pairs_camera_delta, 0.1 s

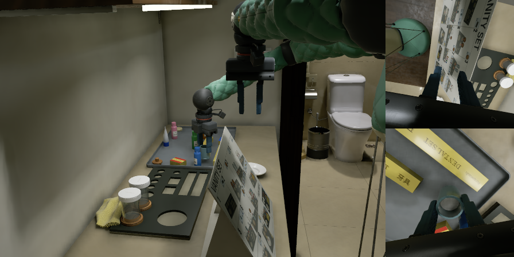R 50 82 1541, 3 95 31, 62 22 -75, 42. L 140 -48 903, 4 95 30, -98 -2 20, 30. Base. Camera 620, -4 -95 -31

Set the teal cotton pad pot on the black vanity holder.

R: position x=-2 y=-38 z=-14 grip=-8 | L: position x=+0 y=+0 z=+0 | base forward=+0 left=+0 turn_left=+0.0
